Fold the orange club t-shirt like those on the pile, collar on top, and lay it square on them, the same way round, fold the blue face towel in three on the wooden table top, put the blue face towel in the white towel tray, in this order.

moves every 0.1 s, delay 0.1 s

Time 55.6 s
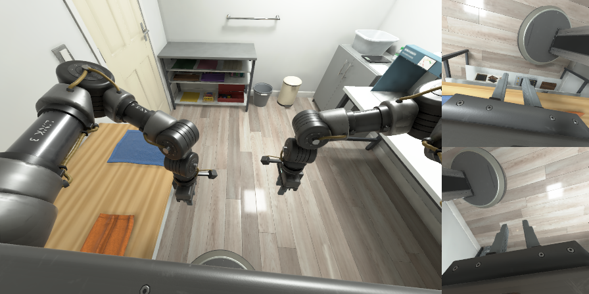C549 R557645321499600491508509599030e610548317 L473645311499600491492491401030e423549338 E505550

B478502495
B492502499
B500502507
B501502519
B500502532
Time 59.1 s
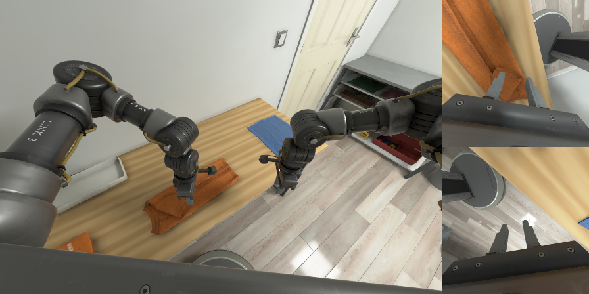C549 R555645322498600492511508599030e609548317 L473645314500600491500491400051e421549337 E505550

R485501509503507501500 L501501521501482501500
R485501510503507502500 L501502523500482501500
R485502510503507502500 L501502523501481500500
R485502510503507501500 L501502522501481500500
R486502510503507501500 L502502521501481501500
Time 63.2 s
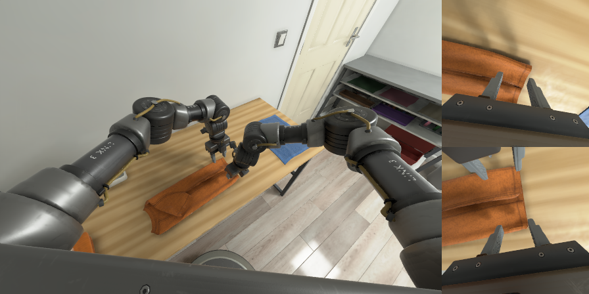C549 R514663348485597521580500560052e580570325 L498663370505600493581500559052e455570335 E505550

R498510501497500498500 L500511499501500501500
R498512501497500498500 L501513500
R498513501497500497500 L502513500
R500514500497500497500 L500514499
R500514500 L500514499
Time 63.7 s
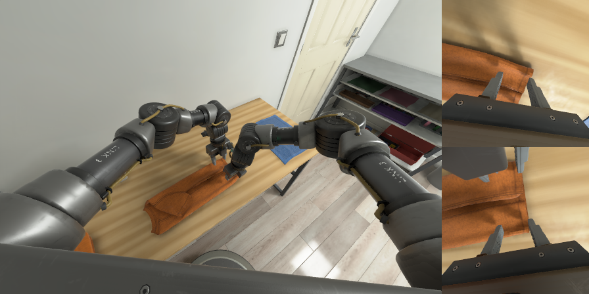C549 R513668349488598516580500560052e575573325 L498668370504600494581500559052e458574333 E505550

R500513500 L500512500501500500500
R500511500 L501511500
R500508500500500500500 L500508500
R500506499 L500506500
hold
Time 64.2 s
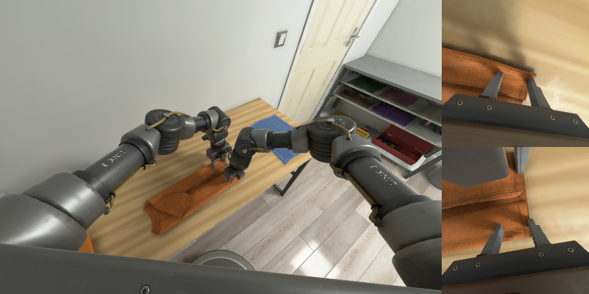C549 R513674349490598514580500560052e572577324 L498674369504600494581500559052e460578331 E505550

R500503500
hold
hold
R500503500499500500497 L500503500499500500497
hold
hold
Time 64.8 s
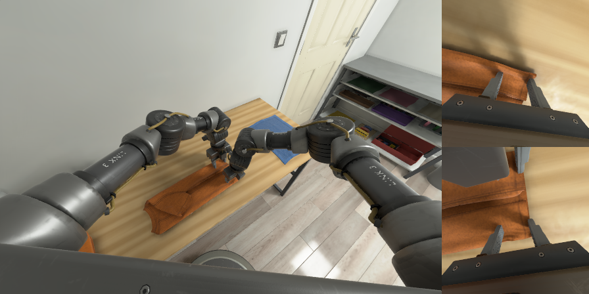C549 R513674349490598514580499560052e572577324 L499675370504600495581500559052e461578332 E505550

R500503500500500500497 L499503500500500500497
hold
R499503499500500500497 L499502500500500500497
hold
R500503500499500501497 L499503500499500501497
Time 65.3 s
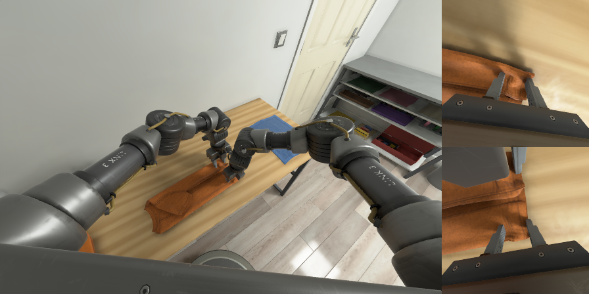C549 R513674349490598514580499560044e572577324 L499675370505600495581499559044e460578332 E505550

hold
R500503500500500500497 L500502500500500500497
R500503500500500500500
R499503500500500500497 L499503500500500500497
hold
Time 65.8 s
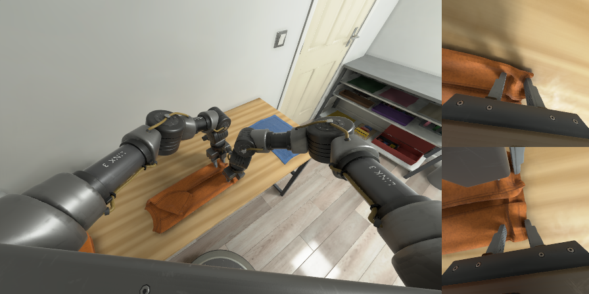C549 R513674349490598514580499560039e572577324 L498675370505600495581499559038e460578332 E505550

R500503499500500500497 L500502499499500500497
hold
R500503500499500500497 L499503500499500500497
hold
R500503500500500501497 L500503500500500501497
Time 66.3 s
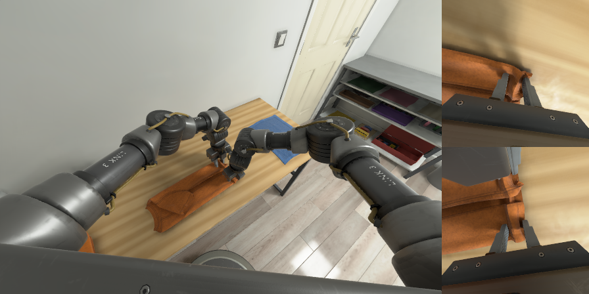C549 R513674349490598514580499560031e572577324 L499675370505600494581500559030e461578332 E505550

hold
R500503500500500500497 L499502500500500500497
hold
R500503500499500500497 L499503500499500500497
hold
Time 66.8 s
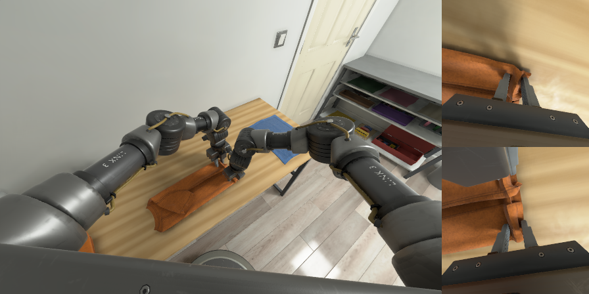C549 R513674349490598515580499560026e572577324 L498675370504600495581499559025e460578332 E505550

R500503499500500500497 L500502499500500500497
hold
R499503499500500500497 L499503500500500500497
hold
R501503500499500500497 L500502500499500500497
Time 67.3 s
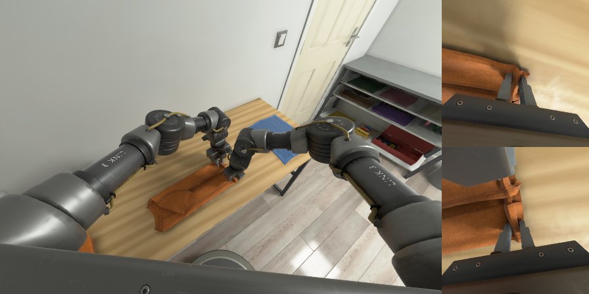C549 R513674349490598515580499560019e572577324 L499675370505600495581499559018e460578332 E505550

hold
R500503500499500500497 L499503500499500500497
hold
R500503500500501500497 L499503499500500500497
Re498497501
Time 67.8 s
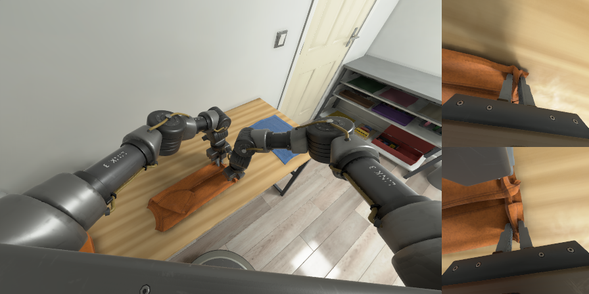C549 R513674349490599514580500560014e572577324 L499675370505600494581500559013e461578331 E505550

R500503500500500500497 L500503500500500500497
hold
R501502500500500500497
hold
hold
